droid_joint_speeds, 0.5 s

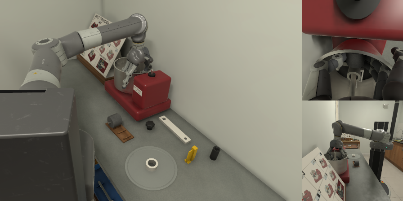R joints -13 91 -102 82 54 116 136, 633 -334 149, 5 -12 -99, -44 89 -13, 51, tips 0 -29 174, 30 113 164, 0 46 179, -30 47 178. Torso joints 799. Base. Camera -336 -137 691, 79 -23 -57, -20 -97 12

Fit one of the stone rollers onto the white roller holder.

[0.00, 0.00, 0.00, 0.00, 0.00, 0.00, 0.00, 0.56, 0.000, -0.035, 0.015, 0.000, 0.012, -0.007, 0.000, 0.098, 0.015, 0.000, 0.000, 0.000, 0.000, 0.000, 0.000, 0.000]
